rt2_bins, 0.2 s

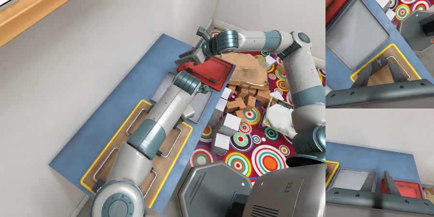R 668 -390 128, 67 3 -74, 4 -100 0, 34. L 531 -127 91, 5 -3 -100, -87 48 -6, 60. Camera 442 141 735, 22 -38 -90, -84 -55 3

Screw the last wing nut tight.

0 128 128 128 128 128 128 186 114 139 148 100 93 131 135
